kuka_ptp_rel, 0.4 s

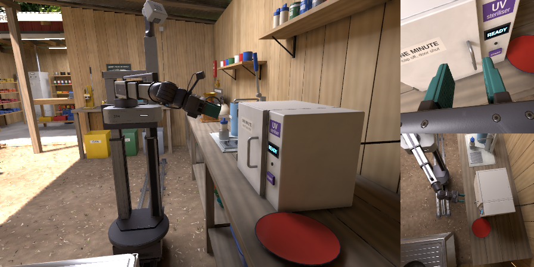R joints -23 159 159 64 -58 -75, 746 444 314, 19 91 -37, 98 -20 -1, 40. Torso joints 762. Base. Camera 1536 295 423, -97 11 -23, 12 99 -2

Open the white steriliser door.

PTP_REL {A1 0.00, A2 0.0, A3 0.0, A4 0.21, A5 0.04, A6 -0.11}
SET_torso({t1 -40.3})
